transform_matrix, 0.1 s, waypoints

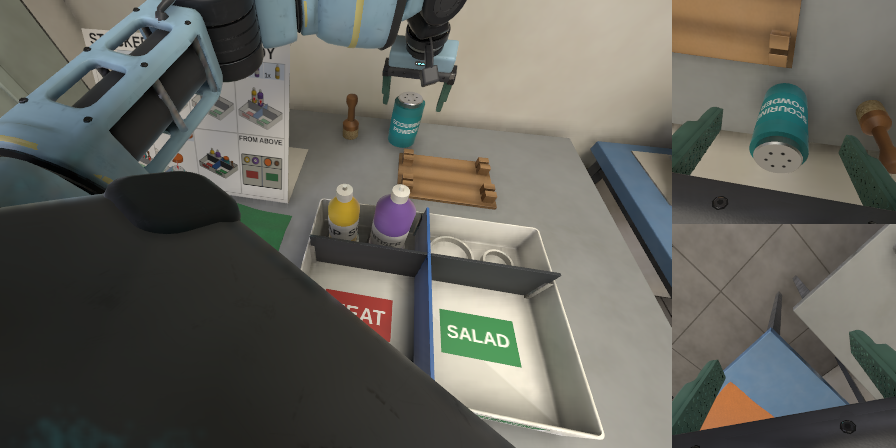R 407 -433 1086, 0 0 -100, 0 100 0, 110. L 700 273 974, 27 9 -96, -39 92 -2, 103. Base. Head 40 54. Camera 177 47 1278, 44 38 -81, 65 -76 0
right matrix: -1.000 0.000 0.000 0.407 0.000 1.000 0.000 -0.433 0.000 0.000 -1.000 1.086; gripper: 0.110
left matrix: -0.879 -0.393 0.272 0.700 -0.382 0.919 0.092 0.273 -0.286 -0.023 -0.958 0.974; gripper: 0.103
base: 0.000 0.000 0.000
head: 0.701 0.950

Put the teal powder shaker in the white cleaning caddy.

right matrix: -1.000 0.000 0.000 0.407 0.000 1.000 0.000 -0.433 0.000 0.000 -1.000 1.087
left matrix: -0.896 -0.317 0.310 0.725 -0.303 0.948 0.091 0.284 -0.323 -0.013 -0.946 0.968
